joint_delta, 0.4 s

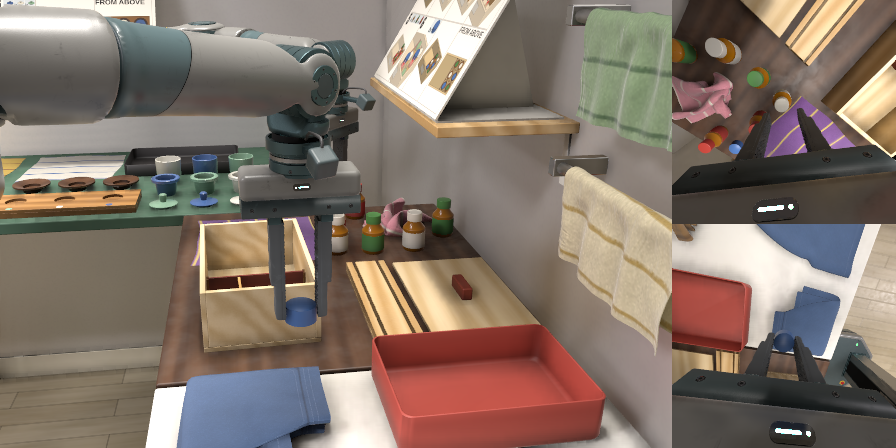R joints 122 60 -125 103 -76 81 -52, 571 -420 165, 0 0 -100, -100 1 0, 36. L joints 93 22 -92 76 93 -90 10, 707 119 117, -1 0 -100, -69 -72 0, 49. Torso joints 625. Base. Camera 476 -1122 532, 18 92 -35, 98 -19 0

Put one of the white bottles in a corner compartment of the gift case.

R500500500500500500500494 L487493497486486513480500 B500500500
